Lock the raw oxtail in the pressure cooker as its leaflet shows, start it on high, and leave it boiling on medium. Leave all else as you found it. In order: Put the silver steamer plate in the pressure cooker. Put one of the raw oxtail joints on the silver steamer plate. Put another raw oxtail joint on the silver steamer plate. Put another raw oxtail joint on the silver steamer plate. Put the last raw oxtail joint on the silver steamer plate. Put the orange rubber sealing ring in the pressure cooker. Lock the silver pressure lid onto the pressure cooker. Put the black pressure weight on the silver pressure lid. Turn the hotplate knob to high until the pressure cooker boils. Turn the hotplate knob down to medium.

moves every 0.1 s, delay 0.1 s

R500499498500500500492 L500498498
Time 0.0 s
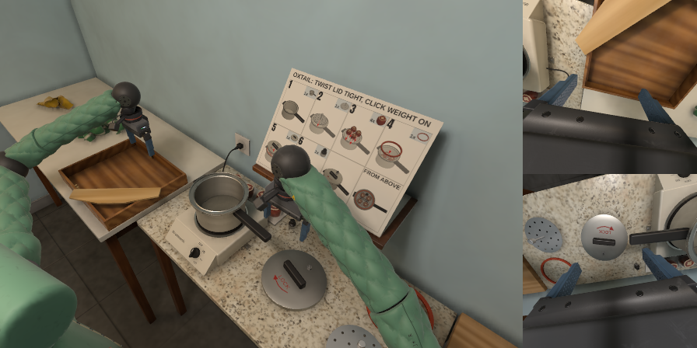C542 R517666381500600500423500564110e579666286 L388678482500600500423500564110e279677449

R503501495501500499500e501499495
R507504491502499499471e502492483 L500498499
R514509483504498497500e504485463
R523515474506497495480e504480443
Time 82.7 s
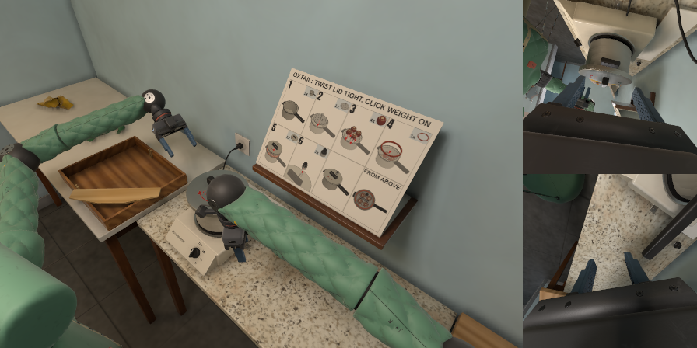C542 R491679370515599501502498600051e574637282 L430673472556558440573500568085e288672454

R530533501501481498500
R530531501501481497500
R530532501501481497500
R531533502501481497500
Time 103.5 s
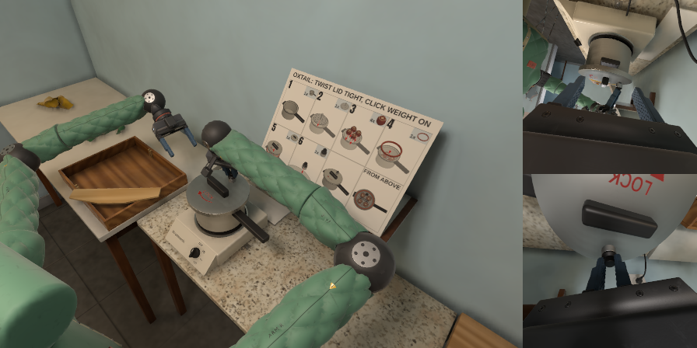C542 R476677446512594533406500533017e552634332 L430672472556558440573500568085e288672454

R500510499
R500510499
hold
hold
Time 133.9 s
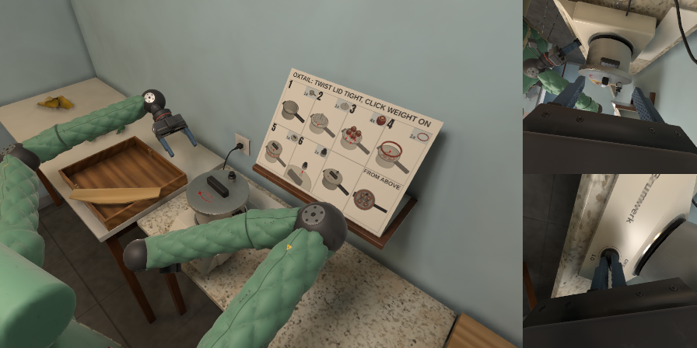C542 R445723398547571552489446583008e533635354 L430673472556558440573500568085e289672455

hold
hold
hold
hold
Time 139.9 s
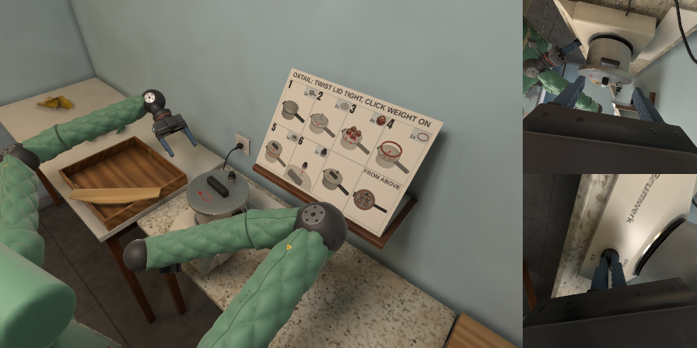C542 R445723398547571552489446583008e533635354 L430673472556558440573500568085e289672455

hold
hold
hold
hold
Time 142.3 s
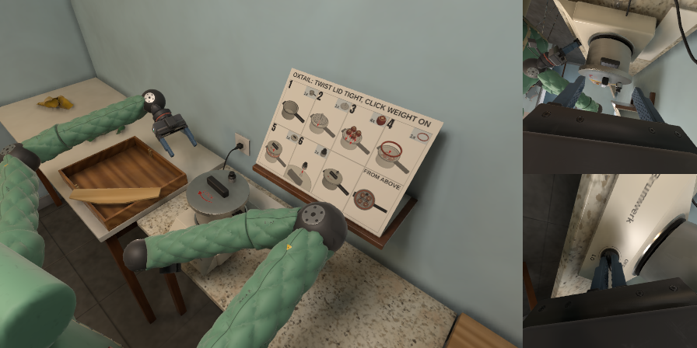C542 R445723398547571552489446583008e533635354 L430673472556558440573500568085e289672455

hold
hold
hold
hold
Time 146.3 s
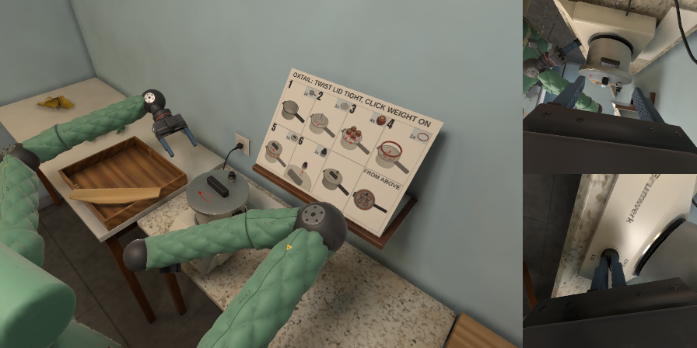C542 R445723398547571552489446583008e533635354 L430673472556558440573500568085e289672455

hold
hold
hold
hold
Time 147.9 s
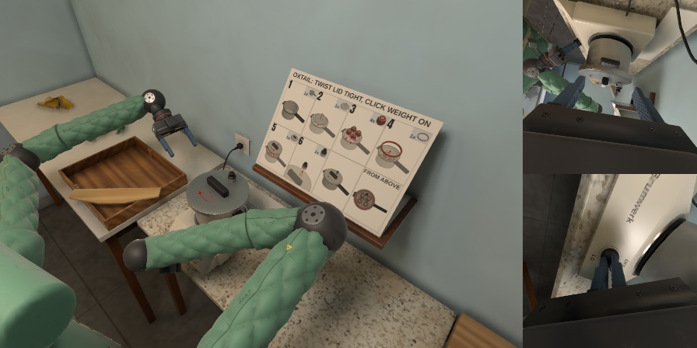C542 R445723398547571552489446583008e533635354 L430673472556558440573500568085e289672455

hold
hold
hold
hold
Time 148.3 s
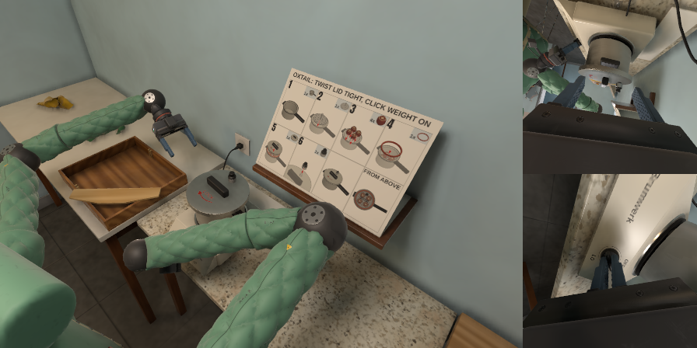C542 R445723398547571552489446583008e533635354 L430673472556558440573500568085e289672455

hold
hold
hold
hold
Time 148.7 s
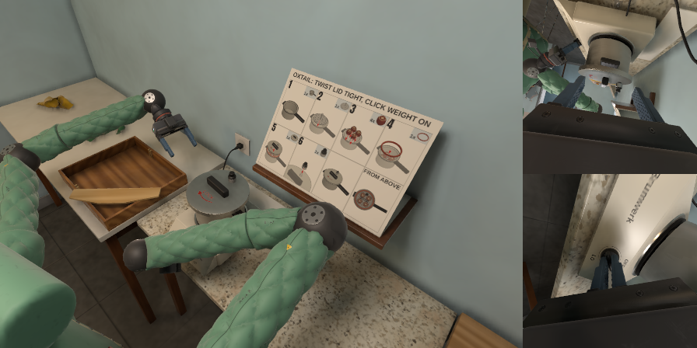C542 R445723398547571552489446583008e533635354 L430673472556558440573500568085e289672455

hold
hold
hold
hold
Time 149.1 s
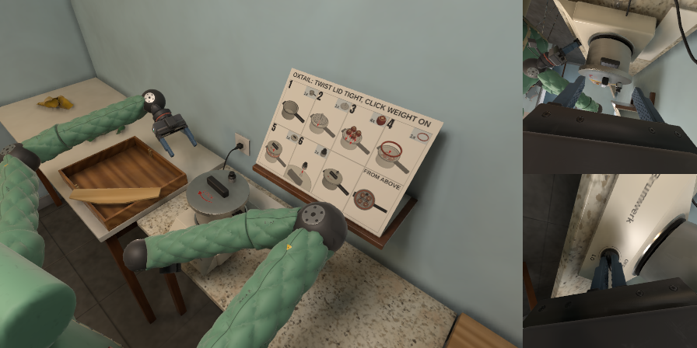C542 R445723398547571552489446583008e533635354 L430673472556558440573500568085e289672455

hold
hold
hold
hold
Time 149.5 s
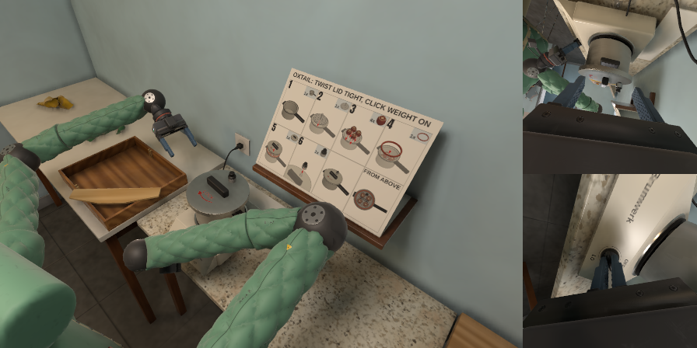C542 R445723398547571552489446583008e533635354 L430673472556558440573500568085e289672455

hold
hold
hold
hold
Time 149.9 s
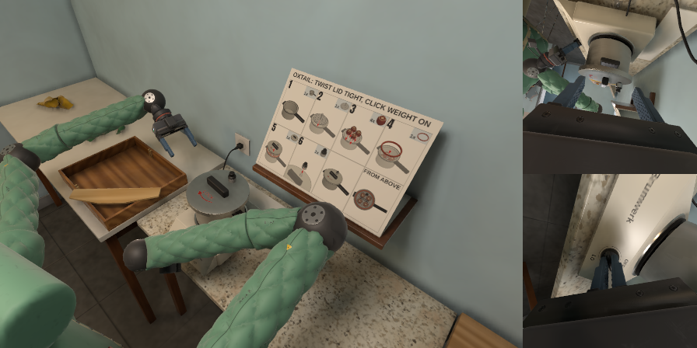C542 R445723398547571552489446583008e533635354 L430673472556558440573500568085e289672455

hold
hold
hold
hold
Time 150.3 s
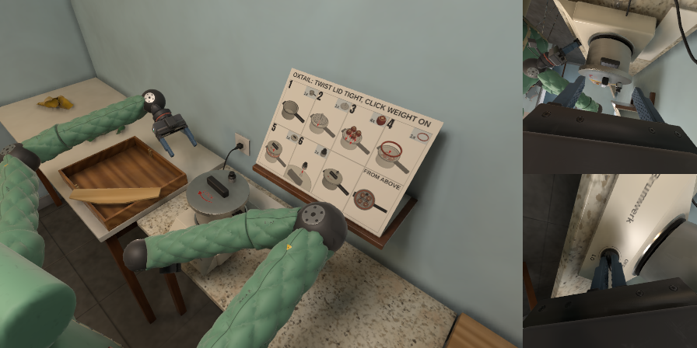C542 R445723398547571552489446583008e533635354 L430673472556558440573500568085e289672455

hold
hold
hold
hold
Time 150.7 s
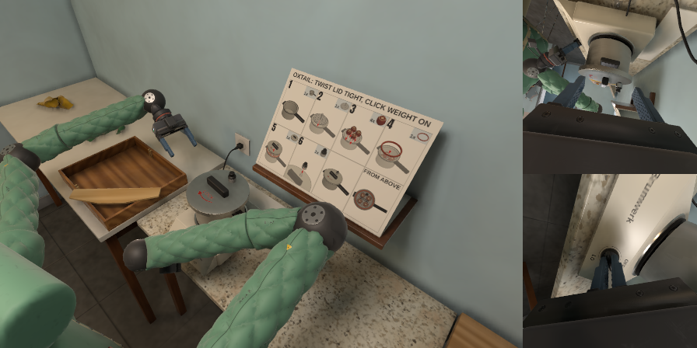C542 R445723398547571552489446583008e533635354 L430673472556558440573500568085e289672455

hold
hold
hold
hold
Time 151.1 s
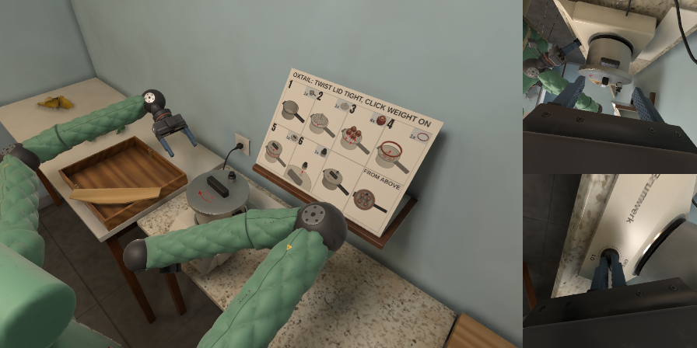C542 R445723398547571552489446583008e533635354 L430673472556558440573500568085e289672455

hold
hold
hold
hold
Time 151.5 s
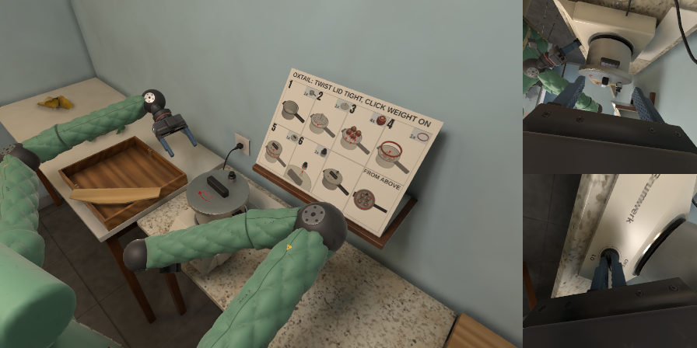C542 R445723398547571552489446583008e533635354 L430673472556558440573500568085e289672455

hold
hold
hold
hold
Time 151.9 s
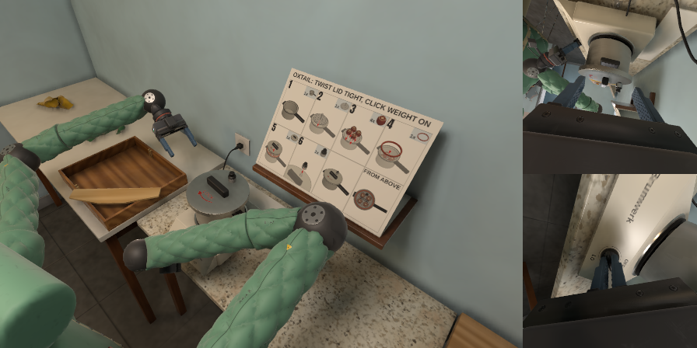C542 R445723398547571552489446583008e533635354 L430673472556558440573500568085e289672455

hold
hold
hold
hold
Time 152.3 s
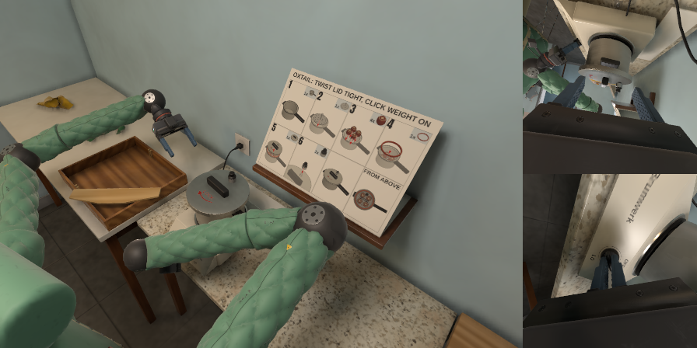C542 R445723398547571552489446583008e533635354 L430673472556558440573500568085e289672455

hold
hold
hold
hold
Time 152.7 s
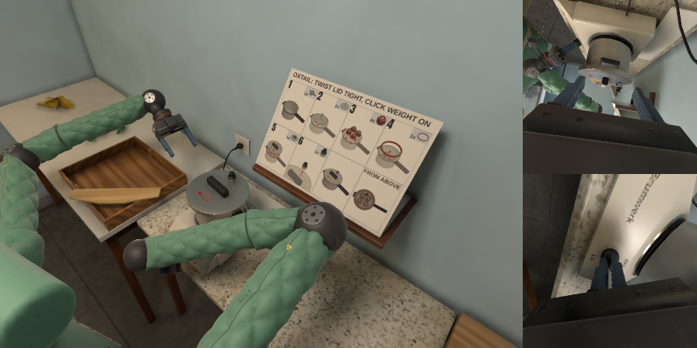C542 R445723398547571552489446583008e533635354 L430673472556558440573500568085e289672455

hold
hold
hold
hold
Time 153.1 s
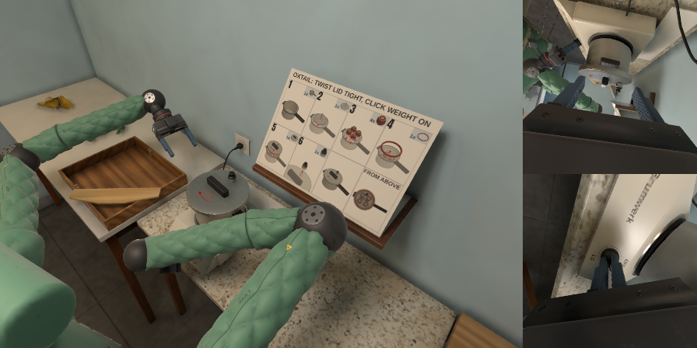C542 R445723398547571552489446583008e533635354 L430673472556558440573500568085e289672455

hold
hold
hold
hold
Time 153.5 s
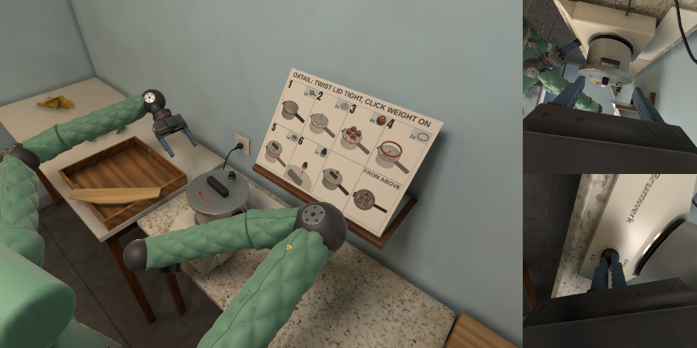C542 R445723398547571552489446583008e533635354 L430673472556558440573500568085e289672455

hold
hold
hold
hold
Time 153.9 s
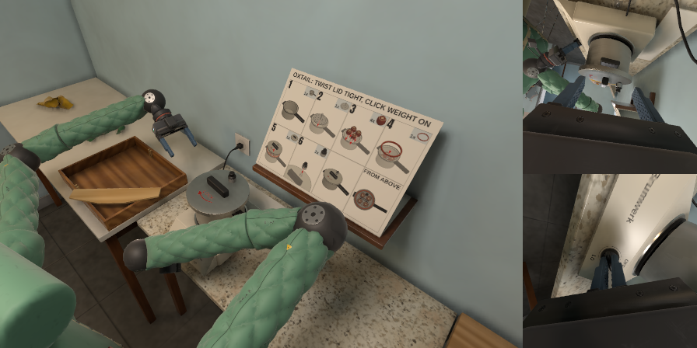C542 R445723398547571552489446583008e533635354 L430673472556558440573500568085e289672455

hold
hold
hold
hold
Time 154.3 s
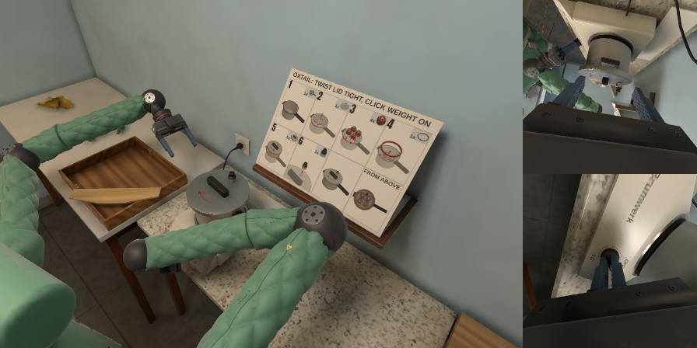C542 R445723398547571552489446583008e533635354 L430673472556558440573500568085e289672455

hold
hold
hold
hold
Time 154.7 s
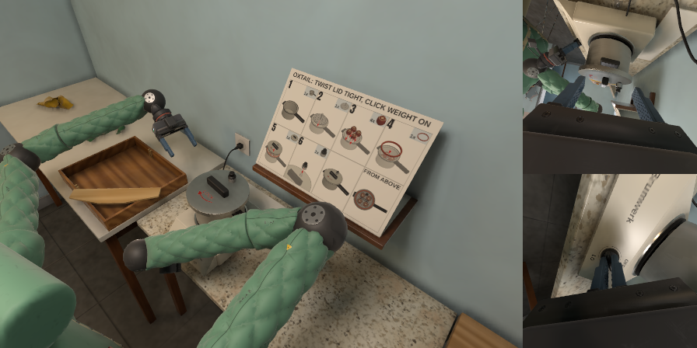C542 R445723398547571552489446583008e533635354 L430673472556558440573500568085e289672455

hold
hold
hold
hold
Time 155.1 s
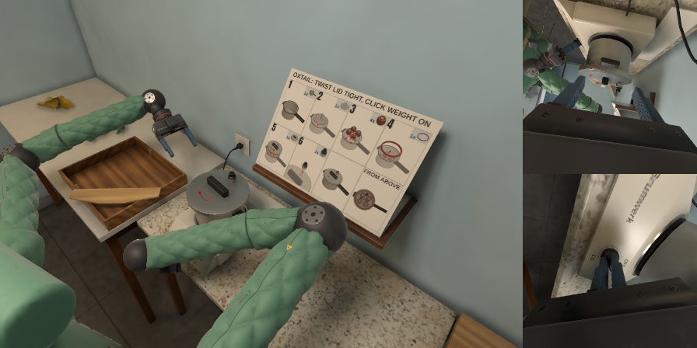C542 R445723398547571552489446583008e533635354 L430673472556558440573500568085e289672455

hold
hold
hold
hold
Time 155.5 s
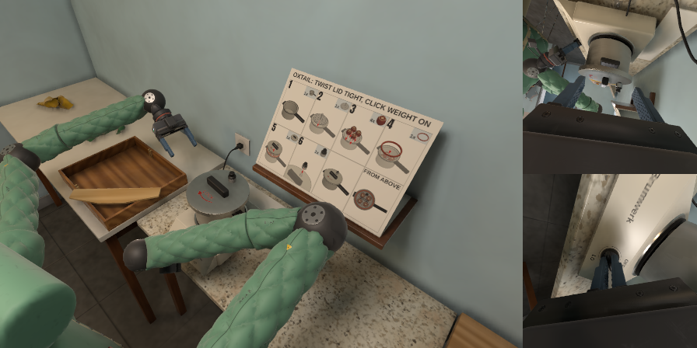C542 R445723398547571552489446583008e533635354 L430673472556558440573500568085e289672455

hold
hold
hold
hold
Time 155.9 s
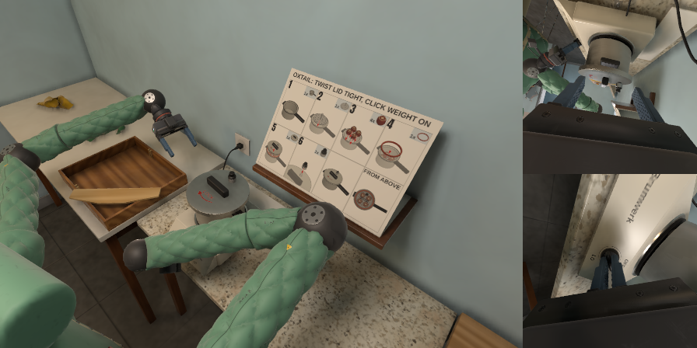C542 R445723398547571552489446583008e533635354 L430673472556558440573500568085e289672455

hold
hold
hold
hold
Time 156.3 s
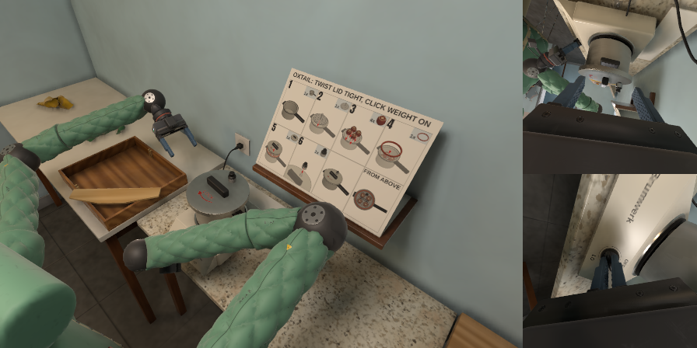C542 R445723398547571552489446583008e533635354 L430673472556558440573500568085e289672455

hold
hold
hold
hold
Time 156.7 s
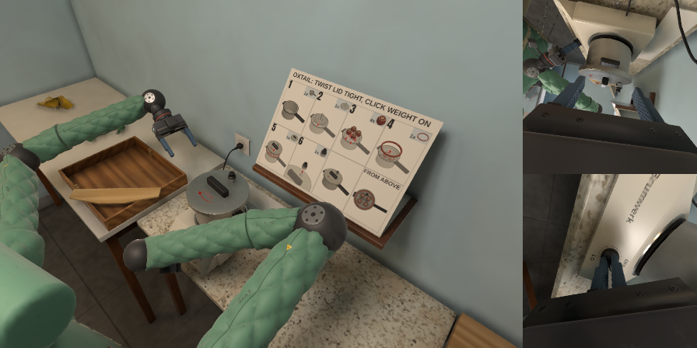C542 R445723398547571552489446583008e533635354 L430673472556558440573500568085e289672455

hold
hold
hold
hold
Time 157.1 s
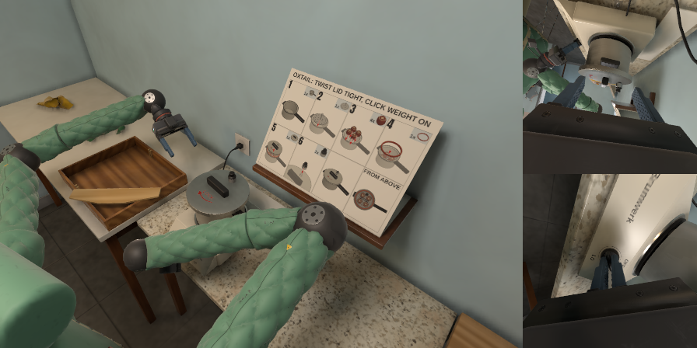C542 R445723398547571552489446583008e533635354 L430673472556558440573500568085e289672455

hold
hold
hold
hold
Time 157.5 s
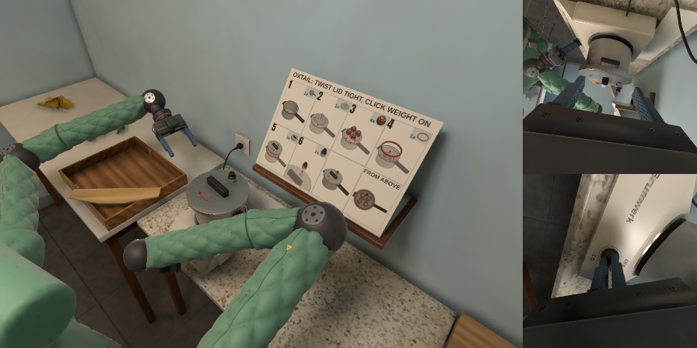C542 R445723398547571552489446583008e533635354 L430673472556558440573500568085e289672455

hold
hold
hold
hold
